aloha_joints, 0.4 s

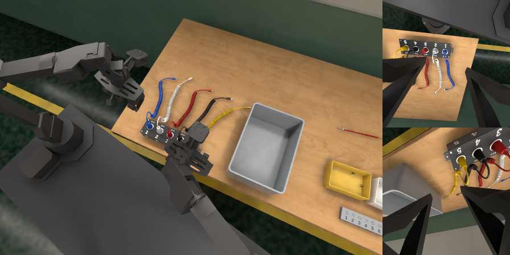R joints 74 20 83 -33 68 81, 298 -30 180, 54 3 -84, -5 100 1, 48. L joints 48 -4 90 3 95 49, 277 219 281, -5 -2 -100, -3 100 -2, 66. Camera 145 -146 849, 29 25 -92, 58 -81 -4
[0.831, -0.076, 1.575, 0.047, 1.662, 0.859, 1.00, 1.283, 0.356, 1.444, -0.575, 1.193, 1.415, 0.73]

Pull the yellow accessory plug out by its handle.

[0.831, -0.076, 1.576, 0.047, 1.662, 0.859, 1.00, 1.439, 0.380, 1.582, -0.925, 1.126, 1.746, 0.68]
